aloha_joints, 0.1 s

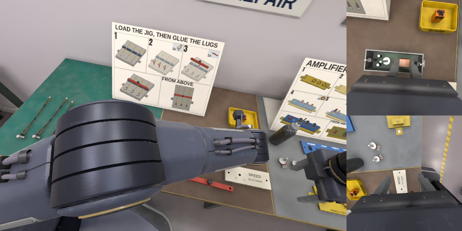R joints 57 26 41 94 -40 64 -106, 423 -442 123, 1 0 -100, -98 -22 0, 76. L joints -63 75 -22 65 -18 49 78, 483 -220 51, 42 9 -90, 22 -97 0, 27. Torso joints 537. Base. Camera 178 -111 575, 54 16 -83, 40 -91 8
[-1.103, 1.317, -0.378, 1.131, -0.317, 0.849, 1.358, 0.24, 0.999, 0.448, 0.707, 1.635, -0.696, 1.118, -1.851, 0.69, 0.537, 0.000, 0.000, 0.000]

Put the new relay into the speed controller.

[-1.099, 1.327, -0.377, 1.128, -0.316, 0.846, 1.358, 0.00, 0.999, 0.449, 0.707, 1.634, -0.696, 1.118, -1.851, 0.69, 0.537, 0.000, 0.000, 0.000]
